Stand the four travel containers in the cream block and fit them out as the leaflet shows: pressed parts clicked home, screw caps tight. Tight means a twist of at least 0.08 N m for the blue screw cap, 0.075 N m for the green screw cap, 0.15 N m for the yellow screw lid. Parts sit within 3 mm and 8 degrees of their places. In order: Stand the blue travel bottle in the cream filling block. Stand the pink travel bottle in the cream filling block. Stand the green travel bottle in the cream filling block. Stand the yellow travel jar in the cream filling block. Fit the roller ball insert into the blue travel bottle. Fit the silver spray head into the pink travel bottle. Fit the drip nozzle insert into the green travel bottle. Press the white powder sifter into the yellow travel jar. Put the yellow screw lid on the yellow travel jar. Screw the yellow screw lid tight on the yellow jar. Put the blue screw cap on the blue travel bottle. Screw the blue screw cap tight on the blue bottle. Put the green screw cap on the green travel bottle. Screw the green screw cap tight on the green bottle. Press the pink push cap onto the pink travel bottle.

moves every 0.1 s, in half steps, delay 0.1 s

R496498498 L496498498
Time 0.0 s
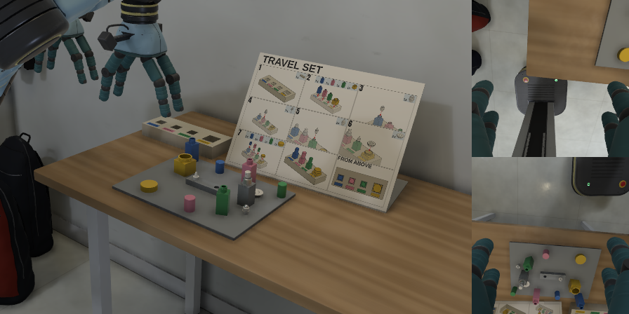C524 R464574477500600500413500549112t519434631i519566631m481566631r481434631e440528404 L412584548500600500587500451112t519566631i519434631m481434631r481566631e339541569

R498494499 L498494499
R498482499e502482501 L498482499e501484498
R497464501e502464501 L497464501e500466500
R496446500e502450501 L496446500e500450500
R496434500e504446502 L496436500e501442498
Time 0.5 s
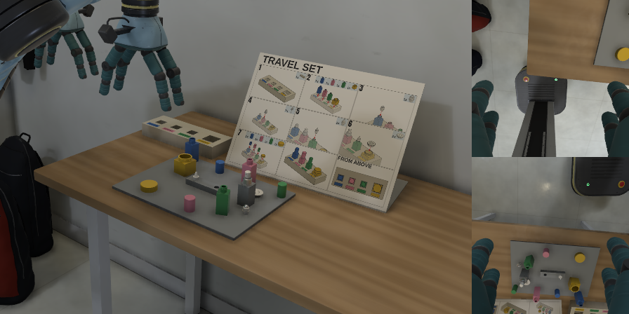C524 R464569477500600500413500549112t519434631i519566631m481566631r481434631e440523405 L412579548500600500587500451112t519566631i519434631m481434631r481566631e339537569

R496434498e502446501 L496436498e502442496
R498440499e502448501 L498440499e502444496
R498450499e502450501 L498450499e503452499
R497452501e502450501 L498450499e500452500
R496454500e500450500 L496454498e500452500
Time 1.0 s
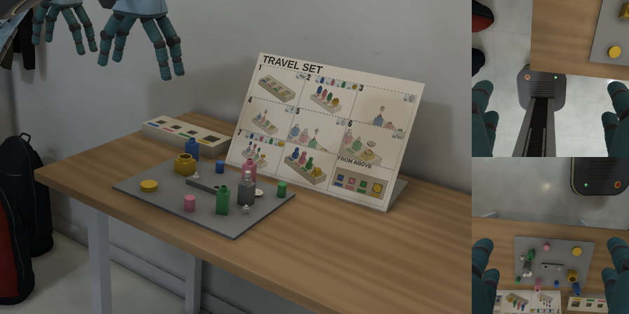C524 R464557477500600500413500549112t519434631i519566631m481566631r481434631e440512405 L412566548500600500587500451112t519566631i519434631m481434631r481566631e339525569

R496460498e500452500 L496462500e499456502
Re501466498 L496478500e500472500
hold
hold
hold
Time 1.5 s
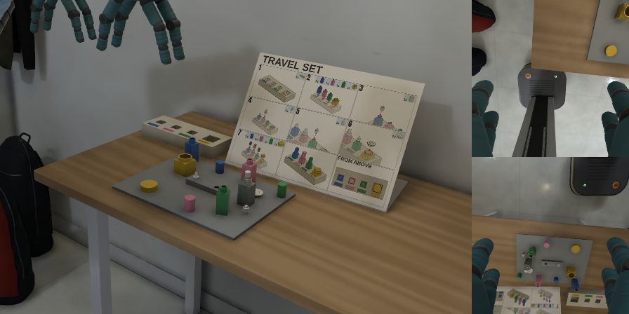C524 R464552476500600500413500549112t519434631i519566631m481566631r481434631e440506405 L412562548500600500587500451112t519566631i519434631m481434631r481566631e339519569

hold
hold
B501498499
B503492496
B507483492
B511474487
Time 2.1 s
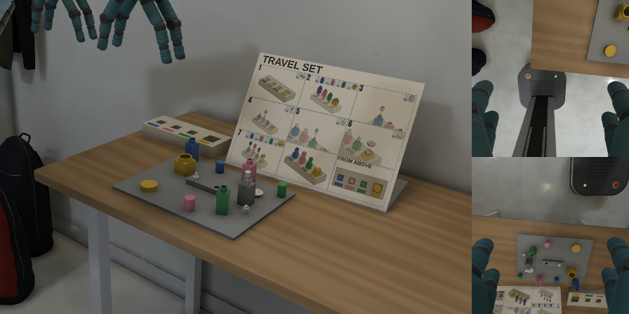C524 R465551476500600500413500550112t519434631i519566631m481566631r481434631e441506404 L413562548500600500587500450112t519566631i519434631m481434631r481566631e341519569

L506500496 B515466482
B518458478
B521451476
B523446473
B524442471
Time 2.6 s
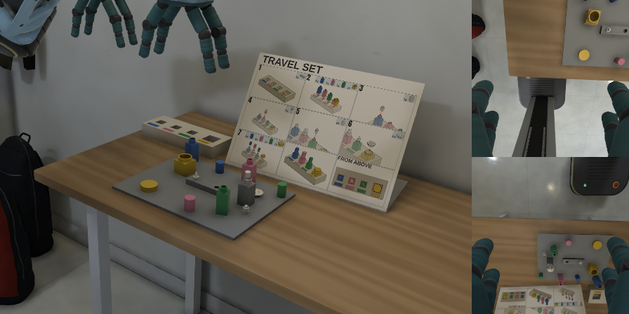C524 R489552464500600500417500556112t519434631i519566631m481566631r481434631e462506392 L442562540500600500583500444112t519566631i519434631m481434631r481566631e376519566

B525440469
B526438469
B526438469
B525439469
B523442470
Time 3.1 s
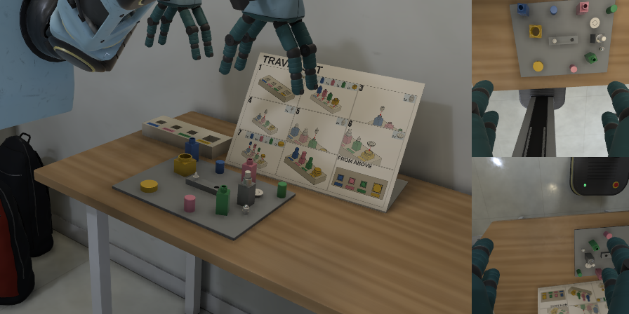C524 R522552442500600500424500565112t519434631i519566631m481566631r481434631e486506374 L484562523500600500576500435112t519566631i519434631m481434631r481566631e421519556

B522447473
B520453476
B518459479
B514466483
B511475487
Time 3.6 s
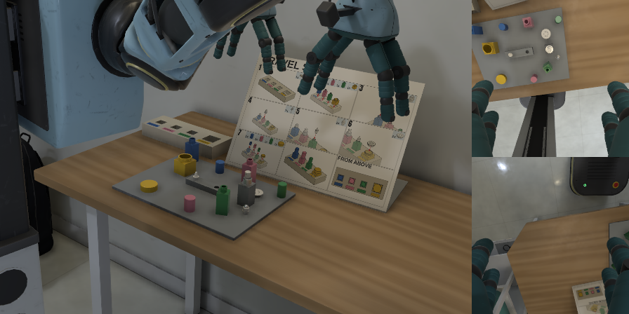C524 R545552424500600500430500571112t519434631i519566631m481566631r481434631e501506362 L514562507500600500570500429112t519566631i519434631m481434631r481566631e449519548

B507484492
B503493496
hold
hold
hold
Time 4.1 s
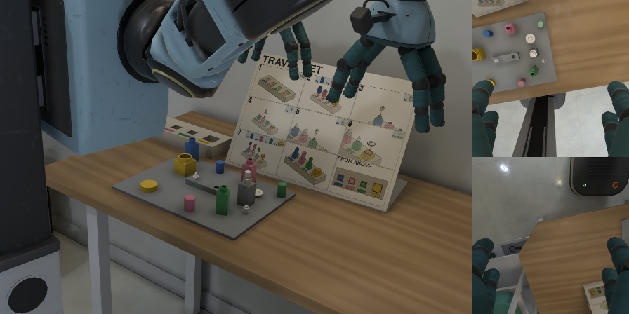C524 R551552418500600500432500573112t519434631i519566631m481566631r481434631e506506356 L522562502500600500568500427112t519566631i519434631m481434631r481566631e459519545

hold
hold
hold
hold
hold
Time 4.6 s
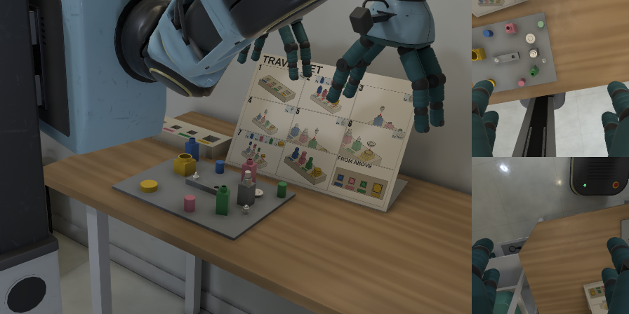C524 R551552418500600500432500573112t519434631i519566631m481566631r481434631e506506356 L523562502500600500568500427112t519566631i519434631m481434631r481566631e459519544

hold
hold
hold
L491506509t500489500i500511500m500511500r500489500
L483516520500504500500t500488500i500512500m500512500r500488500
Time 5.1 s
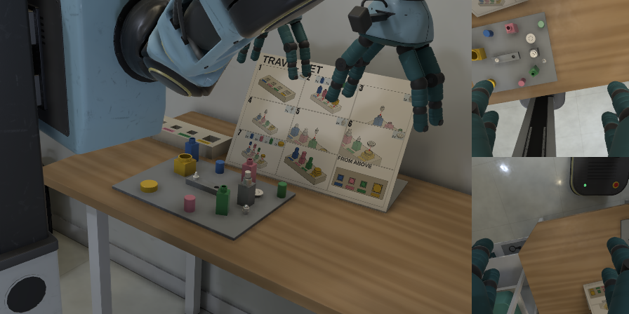C524 R551552418500600500432500573112t519434631i519566631m481566631r481434631e506506356 L522562502500600500568500427112t519566631i519434631m481434631r481566631e459519544

L470534541499514502500t500489500i500511500m500511500r500488500
L459548558498528504500t500489499i500510499m500510499r500489499
L450560571497540505500t500489500i500511500m500511500r500489500
L446562576497546505500t500488500i500511500m500511500r500489500
L446564576497550505500t500488500i500512500m500512500r500488500
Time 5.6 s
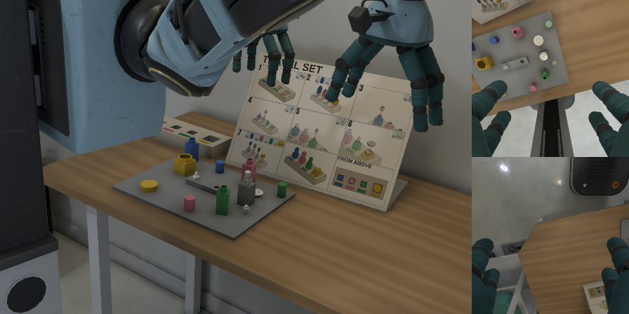C524 R551552418500600500432500573112t519434631i519566631m481566631r481434631e506506356 L515571513498600499555500416079t519547631i519451631m481451631r481548631e450525555

L447562576496552507500t500488500i500511500m500511500r500488500
L449562577498556508500t500488500i500511500m500511500r500488500
L449562577498556508500t500489500i500512500m500512500r500488500
L451562578500558509500t500495500i500511500m500511500r500495500
L451562578500558509500t500496500i500505500m500505500r500495500
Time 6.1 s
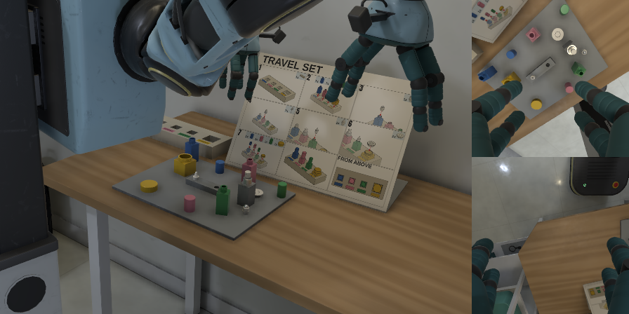C524 R551552418500600500432500573112t519434631i519566631m481566631r481434631e506506356 L505583527494600499521500402049t519531631i519465631m481465631r481533631e440532562

L452562576501560507500t500499500r500498500
L452562576501560507500t500493499i500508498m500508498r500490498
L455562576501560507500t500499500i500501500m500501500r500499500
L454564577503558508500i500501500m500501500r500499500
L454564577504558506500
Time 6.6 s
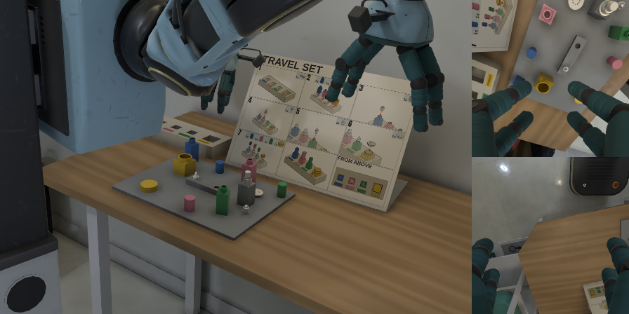C524 R551552418500600500432500573112t519434631i519566631m481566631r481434631e506506356 L495597544488599502477499403034t519524631i519474631m481474631r481526631e429538567

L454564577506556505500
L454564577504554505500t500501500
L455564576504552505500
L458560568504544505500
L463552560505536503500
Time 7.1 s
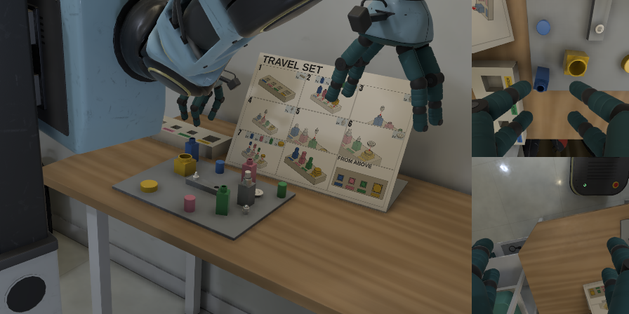C524 R551552418500600500432500573112t519434631i519566631m481566631r481434631e506506356 L484613563486598511436500423038t519527631i519473631m481473631r481527631e417543570

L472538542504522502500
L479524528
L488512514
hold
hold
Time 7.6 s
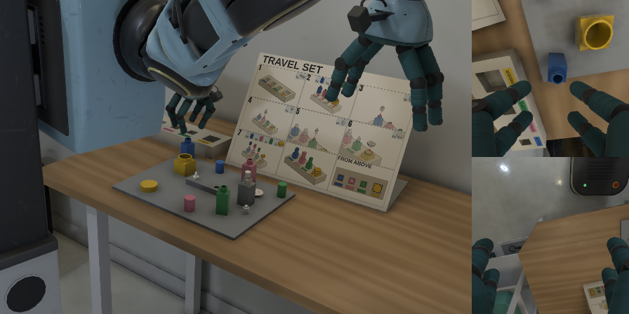C524 R551552418500600500432500573112t519434631i519566631m481566631r481434631e506506356 L479620570486598514427500432038t519527631i519473631m481473631r481527631e413544570

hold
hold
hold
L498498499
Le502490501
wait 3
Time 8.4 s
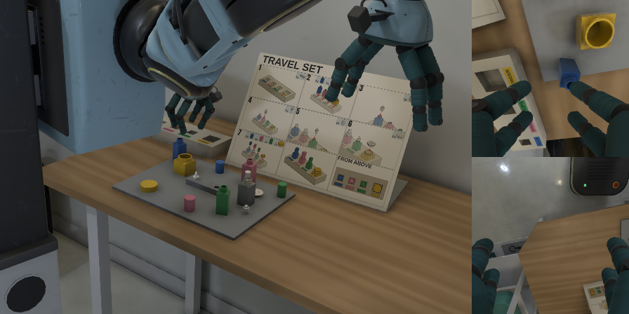C524 R551552418500600500432500573112t519434631i519566631m481566631r481434631e506506356 L479620570487598515427500432038t519527631i519473631m481473631r481527631e413543570

hold
L490500497500504500500
L481500497500508500500
L469500495500512500500
L462500494500514500500
L465500493500514500500
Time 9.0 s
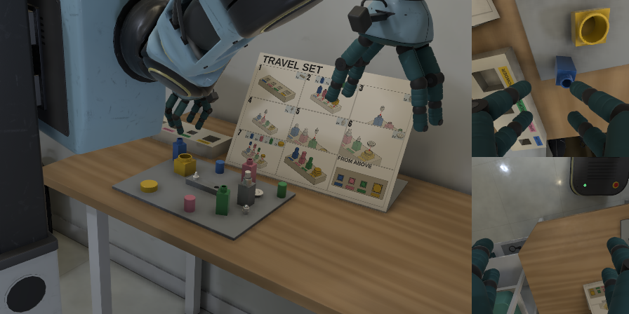C524 R551552418500600500432500573112t519434631i519566631m481566631r481434631e506506356 L476620570487598515424500435038t519527631i519473631m481473631r481527631e409543570

L473498495
hold
hold
hold
L497512501
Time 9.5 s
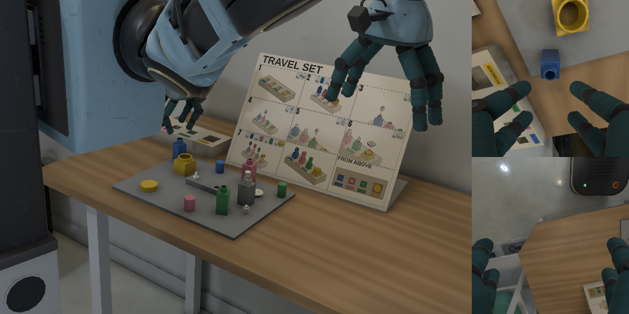C524 R551552418500600500432500573112t519434631i519566631m481566631r481434631e506506357 L472620569488598516420500440038t519527631i519473631m481473631r481527631e406542570

L497524501
L497536501
L498540499500502500500
L498540499
L498538499
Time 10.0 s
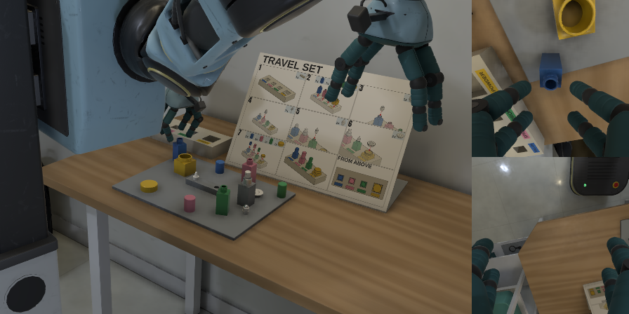C524 R551552418500600500432500573112t519434631i519566631m481566631r481434631e506506356 L472626569488598516420500440038t519527631i519473631m481473631r481527631e407544570

L498530499500500500500
L498522499
hold
hold
hold
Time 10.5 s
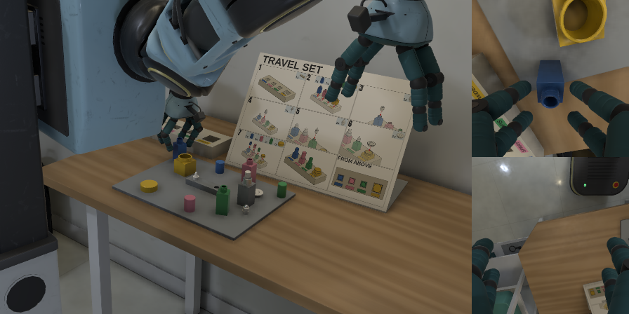C524 R551552418500600500432500573112t519434631i519566631m481566631r481434631e506506356 L472631569488598516420499440038t519527631i519473631m481473631r481527631e409547570

Lt500495500i500505500m500505500r500495500
hold
Lt500495500i500505500m500505500r500495500
Lt500495500i500505500m500505500r500495500
Lt500495500i500505500m500505500r500495500
Lt500499500i500501500m500501500r500499500
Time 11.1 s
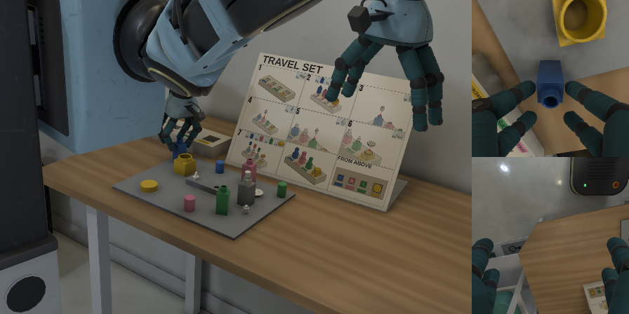C524 R551552418500600500432500573112t519434631i519566631m481566631r481434631e506506356 L472631569488598516420500440027t519522631i519478631m481478631r481522631e409547570

Lt500492497i500512496m500512496r500488496
Lt500485494i500523491m500522491r500478491
Lt500480491i500530485m500529486r500471486
L498494499t500482492i500528486m500520489r500480489
L498488499t500483493i500526488m500512494r500488494
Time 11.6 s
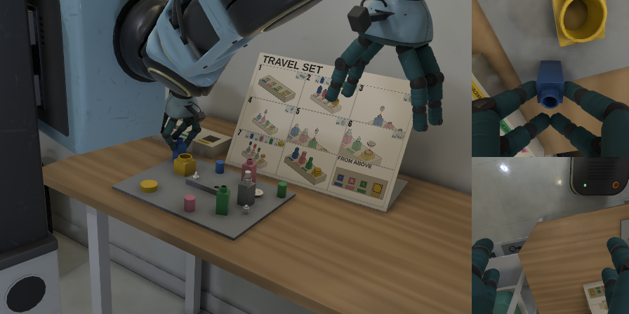C524 R551552418500600500432500573112t519434631i519566631m481566631r481434631e506506356 L472631569488598516420500440019t519517630i519482631m481495626r481505626e409547570

L498478499t500486495i500523490m500509496r500491496
L498472499t500487496i500521491m500507497r500493497
L498470499t500488497i500520493m500506498r500494498
L498472499t500489496i500518493m500504498r500496498
Lt500490497i500516494m500502499r500498499
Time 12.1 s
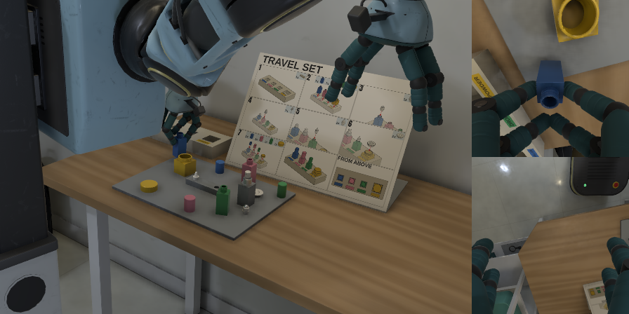C524 R551552418500600500432500573112t519434631i519566631m481566631r481434631e506506356 L472627569488598516420500440019t519517631i519482631m481494627r481506627e407545570

Lt500493498i500512496m500499501r500501501
Lt500495499i500509497m500497502r500503502
Lt500496499i500508498m500495502r500505502
L498498499t500497499i500506498m500494502r500506502
L497498501500498500500t500498499i500504499m500494502r500506502
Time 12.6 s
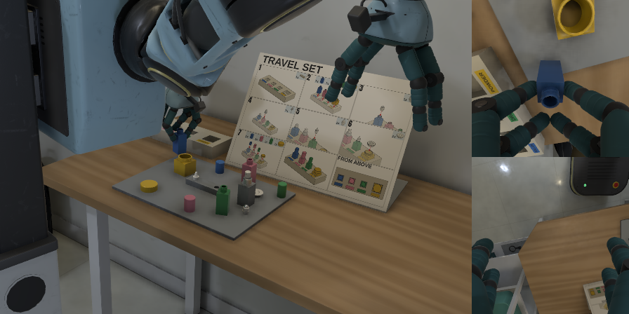C524 R551552418500600500432500573112t519434631i519566631m481566631r481434631e506506356 L472625569488598516420500440021t519518631i519481631m481491629r481509629e407545570

L494496512500494500500i500503499m500495502r500505502
L487494529500484500500t500497499i500505498m500498500r500502500
L478492552500458500500t500494498i500509497m500503498r500497498
L468488571500430500500t500492498i500512496m500506497r500494497
L462488579500406500500t500490497i500514495m500509497r500491497
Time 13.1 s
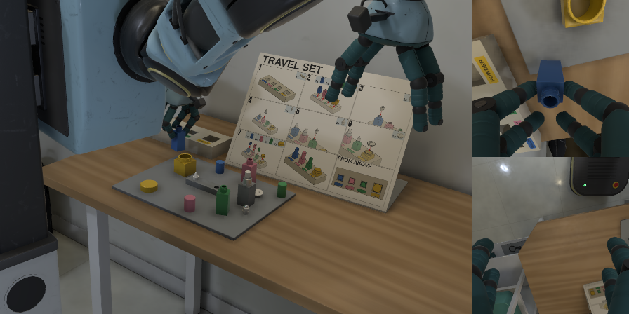C524 R551552418500600500432500573112t519434631i519566631m481566631r481434631e506506356 L469624575485598514430499429021t519518631i519481631m481487629r481513629e405544570

L461486581502396501500t500489497i500517494m500509497r500491497
L465486577503394499500t500490497i500516494m500506498r500494498
L467486573503392499500t500493498i500513496m500501500r500499500
L470486572503392499500t500495498i500510497m500497501r500503501e502496501
L472488573500392500500t500496499i500508498m500495502r500505502
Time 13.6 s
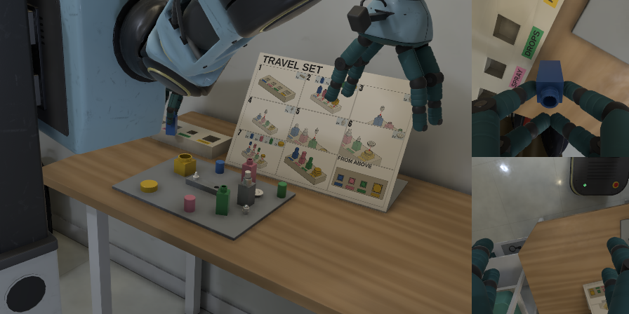C524 R551552418500600500432500573112t519434631i519566631m481566631r481434631e506506356 L461621592480598499501499400020t519517631i519481631m481493627r481507627e402544570

L474488577500394500500t500497499i500506498m500494502r500506502
L476490578502398501500t500498500i500505499m500494502r500506502
L477496571502412501500
L482502561502430501500t500497499
L486508545503454499500i500506498m500499500
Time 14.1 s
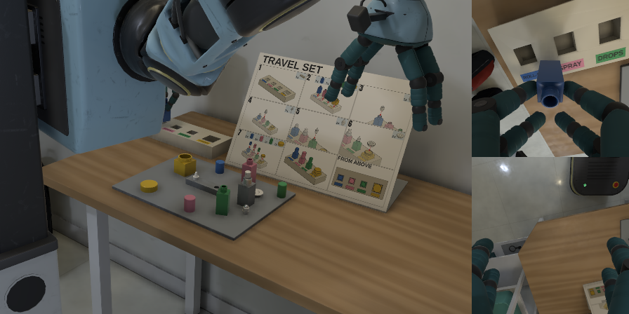C524 R551552418500600500432500573112t519434631i519566631m481566631r481434631e506506356 L456620608486598485570499428022t519519631i519481631m481486630r481514630e406545570

L493512528503474499500
L495510513503488499500t500496499i500507498m500501500r500499500
L498506504t500494498i500509497m500504499r500496499
Lt500493498i500511496m500506498r500494498
hold
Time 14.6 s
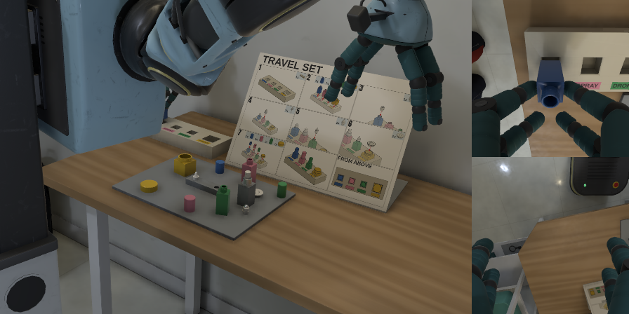C524 R551552418500600500432500573112t519434631i519566631m481566631r481434631e506506356 L454622613489598483581499441021t519518631i519481631m481487630r481513630e408547570

Lt500494498i500510497m500502499r500498499
Lt500495499i500507498m500498501r500502501
L499502497t500496499i500506498m500496501r500504501
L499506497t500497499
L499510497i500505499m500496501r500504501
L499512497
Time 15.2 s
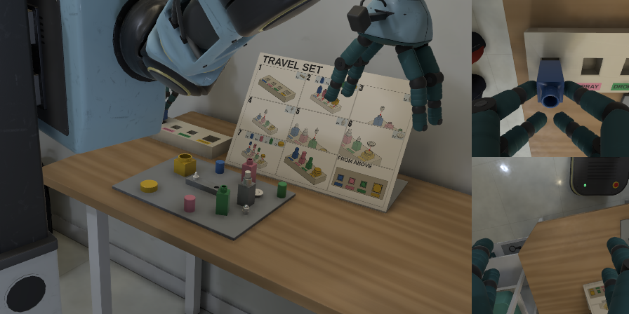C524 R551552418500600500432500573112t519434631i519566631m481566631r481434631e506506356 L454622612489598484581500441021t519518631i519481631m481488629r481512629e408547570

L499512497t500494498i500508497m500502499r500498499
L498512499t500492498i500512496m500506498r500494498
L498514499i500514495m500507497r500493497
L498518499t500492497m500506498r500494498
L499518497t500493498i500512496m500502500r500498500
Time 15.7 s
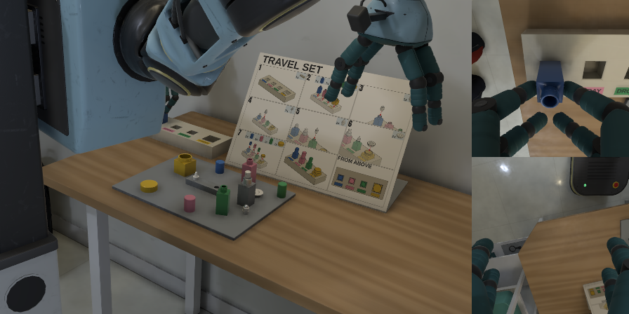C524 R551552418500600500432500573112t519434631i519566631m481566631r481434631e506506356 L454626612489598484581500441020t519518631i519481631m481491628r481509628e410549569

L499516497t500495498i500509497m500498501r500502501
L498514499t500496499i500507498m500495502r500505502
L498510499t500497499i500506498m500494502r500506502
Lt500497500i500505499
Lt500497499
